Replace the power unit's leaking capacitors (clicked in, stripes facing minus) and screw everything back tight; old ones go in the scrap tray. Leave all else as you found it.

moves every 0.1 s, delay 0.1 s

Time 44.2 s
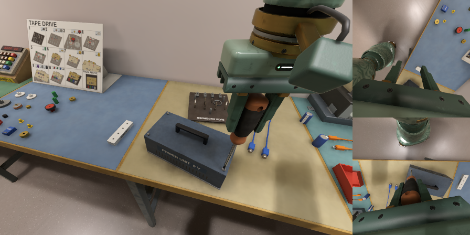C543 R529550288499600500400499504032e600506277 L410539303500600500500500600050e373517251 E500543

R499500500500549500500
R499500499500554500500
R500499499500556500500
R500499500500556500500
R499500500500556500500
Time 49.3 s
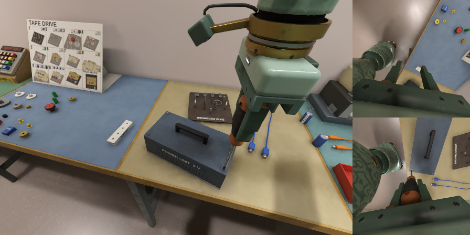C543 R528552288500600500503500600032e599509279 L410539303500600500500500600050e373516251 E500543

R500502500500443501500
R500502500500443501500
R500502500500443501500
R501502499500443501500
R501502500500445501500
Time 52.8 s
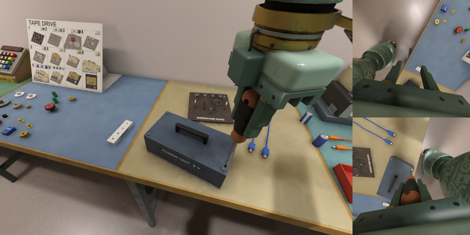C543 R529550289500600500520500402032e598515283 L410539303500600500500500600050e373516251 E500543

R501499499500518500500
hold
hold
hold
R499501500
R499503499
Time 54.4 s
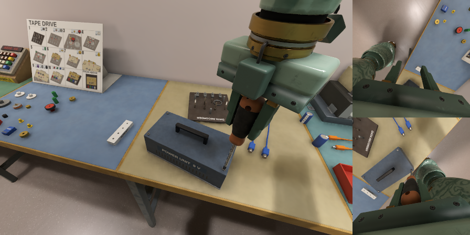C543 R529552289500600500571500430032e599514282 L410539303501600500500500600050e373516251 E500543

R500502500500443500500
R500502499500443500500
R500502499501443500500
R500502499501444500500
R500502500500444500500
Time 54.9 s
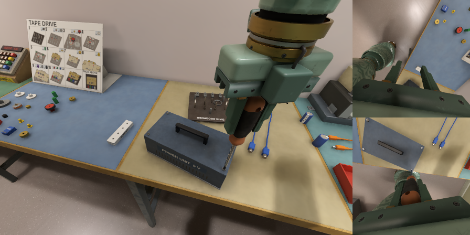C543 R528552289500600500597500523032e599511281 L410539303501600500500500600050e373516251 E500543

R500502500500443500500
R500502500500443500500
R500502499501443500500
R500502499500443501500
R500502499500443501500
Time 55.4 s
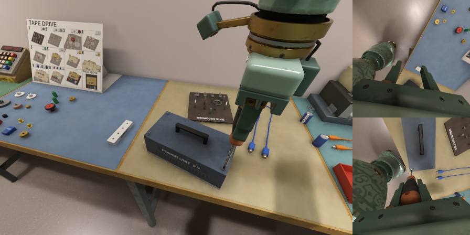C543 R528552288500600500542500591032e599509279 L410539303500600500500500600050e373516251 E500543

R500502500500443500500
R500502500500443500500
R501502500500444500500
R501502500500444501500
R501502500500443501500
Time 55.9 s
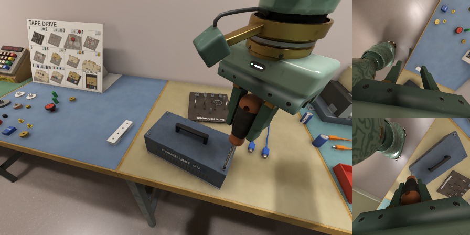C543 R528552288500600500437500577032e599507278 L410539303501600500500500600050e373516251 E500543

R500502500501445500500
R500502500501454500500
R500501500500466500500
R500497500500481501500
R500493499500495501500
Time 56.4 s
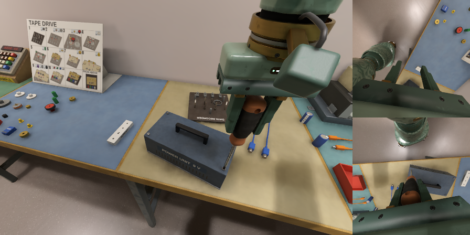C543 R529552288500600500400500503032e600506277 L410539303501600500500500600050e373516251 E500543

R500492499500510500500
R500496499500523500500
R500499500500538500500
R500500500500549500500
R499500499500555500500
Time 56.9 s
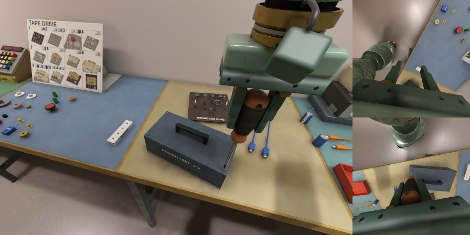C543 R529550288500600500404500529032e600505277 L410539303501600500500500600050e373516251 E500543

R499499499500556500500
R500499499500556500500
R500499500500555500500
R500500500500555500500
R500500500500556500500
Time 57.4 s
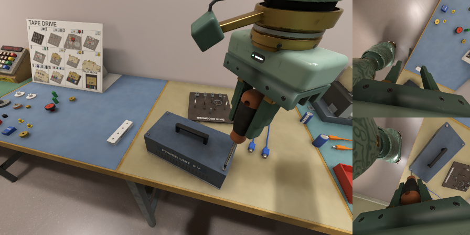C543 R528550288500600500472500596032e599507278 L410539303500600500500500600050e373516251 E500543

R500500500500556500500
R500499500500556500500
R500499500500556500500
R500500499500556500500
R500500499499556500500
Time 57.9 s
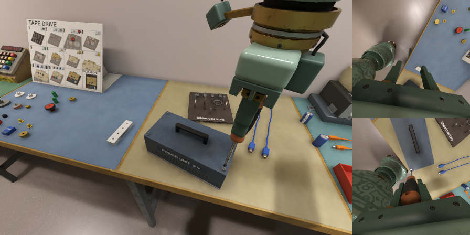C543 R528550289500600500559500581032e599509279 L410539303500600500500500600050e373516251 E500543

R500499500500556500500
R500499500500556500500
R501500499500556500500
R501500500499556500500
R501499500499556500500
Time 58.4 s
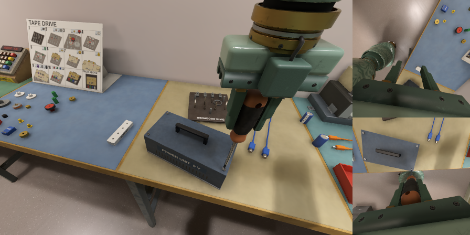C543 R528550289500600500599500483032e599511281 L410539303501600500500500600050e373516251 E500543

R500499499500556500500
R500499499500556499500
R501500499499556499500
R501500499500554500500
R501500499500544500500
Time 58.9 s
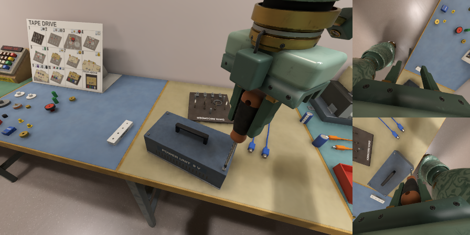C543 R529550289500600500538500407032e598514282 L410539303501600500500500600050e373516251 E500543

R500499499500532500500
R500499499500518500500
hold
R500499500500501500500
hold
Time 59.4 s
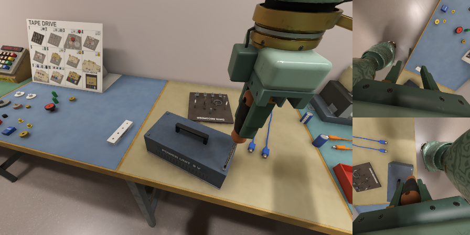C543 R529550288500600500489500401032e598516283 L410539303501600500500500600050e373516251 E500543

hold
R500501499
R500503499
R500505499
R500506499500498500500
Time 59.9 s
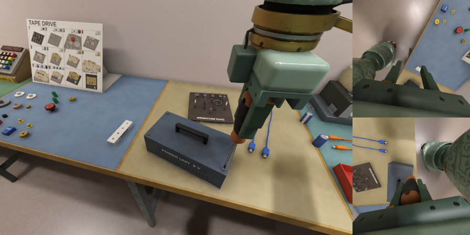C543 R529550289500600500489500401032e598516284 L410539303500600500500500600050e373516251 E500543

R500504500500489500500
R500502500500476500500
R500502500500461500500
R500502500500449500500
R500502500500443500500
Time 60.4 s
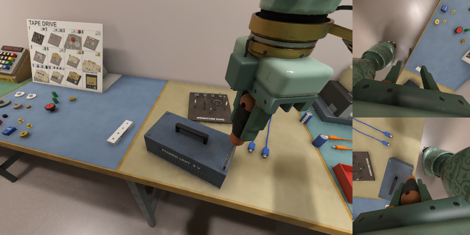C543 R529552289500600500512500401032e598516283 L410539303501600500500500600050e373516251 E500543

R500502500500442501500
R500502500500442501500
R500502500501441500500
R500502499501441500500
R500502499500442500500
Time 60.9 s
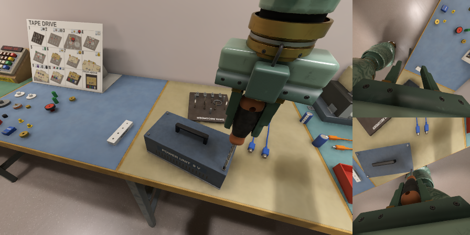C543 R528552289500600500595500468032e599512281 L410539303500600500500500600050e373516251 E500543

R500502499500442500500
R500502500500441500500
R500502499500441500500
R500502499500442500500
R500502499500442500500
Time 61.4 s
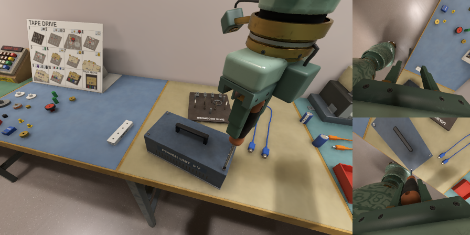C543 R528552289500600500576500565032e599509280 L410539303501600500500500600050e373516251 E500543

R500502499500442500500
R500502499500441501500
R501502500500443501500
R500502500500453500500
R500502500500466500500
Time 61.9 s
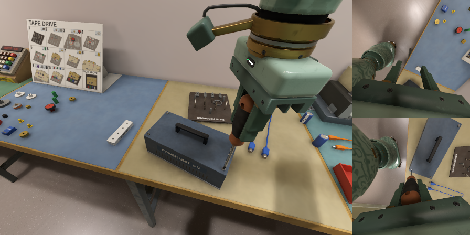C543 R528552288500600500483500598032e599508278 L410539303500600500500500600050e373516251 E500543

R500502500500481500500
hold
hold
hold
R500499499
R500496499
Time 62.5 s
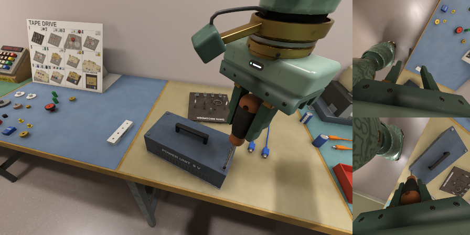C543 R528552288500600500453500588032e599507278 L410539303501600500500500600050e373516251 E500543

R500492499
R500489499
R500489499501499500500
R499490500501500500500
R497493501500504500500
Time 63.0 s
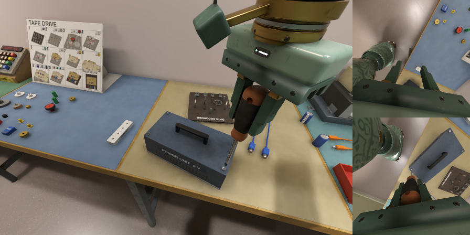C543 R528548288500600500452500588032e599505277 L410539303501600500500500600050e373516251 E500543

R493496504499510500500
R482497510500525500500
R471497516500540500500
R466497519500548500500
R465498520500549501500
